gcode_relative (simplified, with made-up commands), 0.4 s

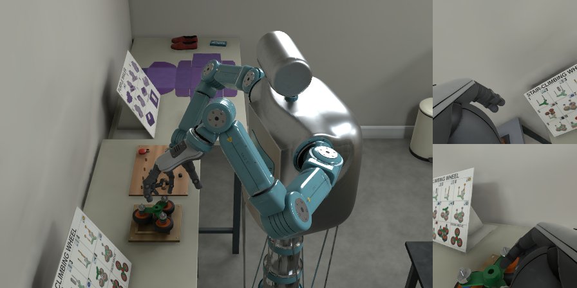R 388 -244 109, 5 80 -60, 100 -6 0, 18, tips 15 24 124, 15 70 125, 6 43 74. L 464 328 592, 0 0 -100, -100 0 0, 96, tips 15 12 123, 21 -106 124, 4 -106 125. Base. Camera 668 1327 1437, -24 -78 -58, -96 29 0

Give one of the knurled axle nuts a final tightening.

T1 G91 G1 X-1.3 Y-2.7 Z-14.8 A1.6 B0.0 C2.4 S18.2
